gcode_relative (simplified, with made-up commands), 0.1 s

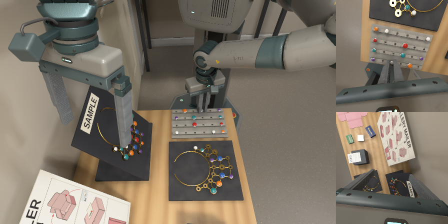R 808 -31 352, 25 0 -97, 0 -100 0, 128. L 427 86 20, 0 0 -100, 67 -74 0, 12. Base. Camera 961 211 697, -55 -28 -79, -40 91 -5

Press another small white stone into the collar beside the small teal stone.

T2 G91 G1 X0.0 Y0.0 Z0.0 A0.0 B0.0 C0.0 S0.4
